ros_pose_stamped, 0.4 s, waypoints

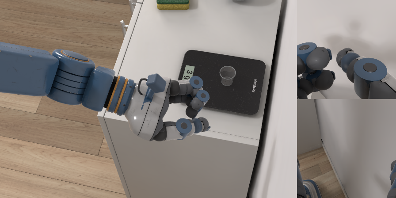R 377 -39 207, 46 76 -45, 87 -48 8, 115, tips 0 -72 116, 15 70 117, -15 70 117. L 372 414 417, 95 -1 -32, 0 -100 3, 3, tips 0 0 114, 15 -25 97, -15 -26 97. Camera 448 47 1118, -20 48 -85, 96 25 -9
right_pose: {position: {x: 0.3771, y: -0.0385, z: 0.2069}, orientation: {x: -0.723, y: -0.451, z: -0.467, w: 0.236}}
right_gripper: {position: 0.1146}
right_thumb: {thumb_x: 0.0000, thumb_y: -0.0716, thumb_z: 0.1158}
right_index: {index_x: 0.0152, index_y: 0.0704, index_z: 0.1174}
right_middle: {middle_x: -0.0152, middle_y: 0.0704, middle_z: 0.1174}
left_pose: {position: {x: 0.3717, y: 0.4142, z: 0.4166}, orientation: {x: 0.813, y: 0.008, z: 0.583, w: 0.013}}
left_gripper: {position: 0.0029}
left_thumb: {thumb_x: 0.0000, thumb_y: 0.0000, thumb_z: 0.1137}
left_index: {index_x: 0.0150, index_y: -0.0254, index_z: 0.0969}
left_middle: {middle_x: -0.0148, middle_y: -0.0256, middle_z: 0.0967}

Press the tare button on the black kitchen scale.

right_pose: {position: {x: 0.3774, y: -0.0385, z: 0.2066}, orientation: {x: -0.723, y: -0.451, z: -0.467, w: 0.236}}
left_pose: {position: {x: 0.3651, y: 0.4251, z: 0.4034}, orientation: {x: 0.822, y: 0.014, z: 0.569, w: 0.005}}
left_gripper: {position: 0.0064}
left_thumb: {thumb_x: 0.0000, thumb_y: 0.0011, thumb_z: 0.1144}
left_index: {index_x: 0.0152, index_y: -0.0280, index_z: 0.0956}
left_middle: {middle_x: -0.0147, middle_y: -0.0280, middle_z: 0.0955}
